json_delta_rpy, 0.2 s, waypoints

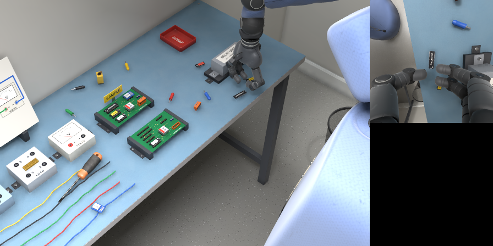R 643 -462 53, 1 -1 -100, 98 -19 1, 17, tips 0 -21 159, 15 19 160, -15 19 160. Base. Camera -119 744 1373, 44 -51 -74, -75 -66 1

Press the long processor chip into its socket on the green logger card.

{"arm": {"position": {"x": 1.2, "y": 5.3, "z": -7.6}, "rotation": {"roll": -0.1, "pitch": 0.0, "yaw": 0.0}, "thumb": {"thumb_x": 0.0, "thumb_y": -0.1, "thumb_z": 0.1}, "index": {"index_x": 0.0, "index_y": 0.2, "index_z": 0.1}, "middle": {"middle_x": 0.0, "middle_y": 0.2, "middle_z": 0.1}}, "base": {"forward": 0.1, "left": 0.0, "turn_left": 0.0}}
